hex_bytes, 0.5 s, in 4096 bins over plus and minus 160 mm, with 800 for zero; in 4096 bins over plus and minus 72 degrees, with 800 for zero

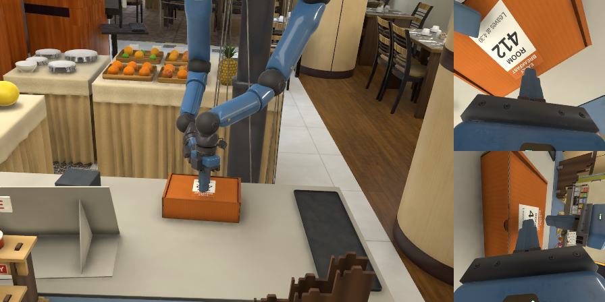R -35 758 1369, 35 50 -79, 21 -87 -45, 0. L -28 752 1256, 0 100 -9, 66 -7 -75, 0. Base. Camera 1643, 3 44 90, 100 -6 0

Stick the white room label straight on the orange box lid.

6639BB4C98F183D864771B3E96E5E678E75B66476F800800800
